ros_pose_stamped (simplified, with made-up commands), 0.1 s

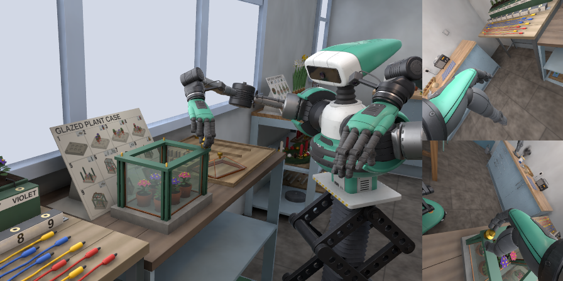R 531 -11 215, 1 0 -100, -20 98 -1, 33, tips 15 23 124, 23 71 125, 7 71 125, -10 40 66, -21 39 59. L 300 484 302, 0 1 -100, -91 -42 0, 96, tips 15 12 123, 21 -106 124, 4 -106 125, -13 -107 122, -28 -104 102. Base. Camera 753 1175 550, -19 -94 -26, -98 19 5
right_pose: {position: {x: 0.5306, y: -0.0109, z: 0.2152}, orientation: {x: -0.101, y: 0.995, z: -0.002, w: 0.007}}
right_gripper: {position: 0.0328}
right_thumb: {thumb_x: 0.0147, thumb_y: 0.0228, thumb_z: 0.1244}
right_index: {index_x: 0.0234, index_y: 0.0705, index_z: 0.1250}
right_middle: {middle_x: 0.0068, middle_y: 0.0705, middle_z: 0.1253}
right_ring: {ring_x: -0.0101, ring_y: 0.0399, ring_z: 0.0658}
right_little: {little_x: -0.0211, little_y: 0.0391, little_z: 0.0594}
left_pose: {position: {x: 0.2998, y: 0.4840, z: 0.3018}, orientation: {x: -0.842, y: 0.539, z: 0.003, w: 0.003}}
left_gripper: {position: 0.0960}
left_thumb: {thumb_x: 0.0151, thumb_y: 0.0120, thumb_z: 0.1231}
left_index: {index_x: 0.0211, index_y: -0.1057, index_z: 0.1242}
left_middle: {middle_x: 0.0040, middle_y: -0.1062, middle_z: 0.1253}
left_ring: {ring_x: -0.0125, ring_y: -0.1069, ring_z: 0.1215}
left_little: {little_x: -0.0281, little_y: -0.1044, little_z: 0.1022}
base: {forward: 0.0000, left: 0.0000, turn_left: 0.000}

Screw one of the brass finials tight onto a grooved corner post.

right_pose: {position: {x: 0.5289, y: -0.0093, z: 0.2120}, orientation: {x: -0.316, y: 0.949, z: 0.001, w: 0.003}}
right_gripper: {position: 0.0323}
right_thumb: {thumb_x: 0.0149, thumb_y: 0.0220, thumb_z: 0.1244}
right_index: {index_x: 0.0234, index_y: 0.0707, index_z: 0.1250}
right_middle: {middle_x: 0.0068, middle_y: 0.0712, middle_z: 0.1253}
right_ring: {ring_x: -0.0103, ring_y: 0.0407, ring_z: 0.0651}
right_little: {little_x: -0.0214, little_y: 0.0391, little_z: 0.0588}
left_pose: {position: {x: 0.2995, y: 0.4845, z: 0.3016}, orientation: {x: -0.842, y: 0.539, z: 0.003, w: 0.002}}
